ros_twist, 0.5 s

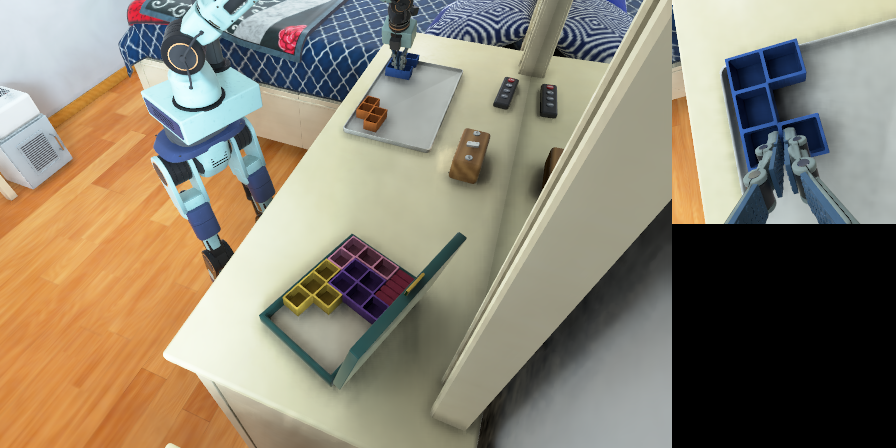R 264 630 46, -14 34 -93, 92 38 0, 3. Base. Camera 1042 -460 765, -46 46 -76, 71 70 -1

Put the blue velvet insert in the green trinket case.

twist: {linear: {x: 0.045, y: -0.054, z: 0.134}, angular: {x: 0.00, y: 0.00, z: -0.42}}
gripper: {position: 0.000}
cmd_vel: {linear: {x: 0.000, y: 0.000}, angular: {z: 0.000}}
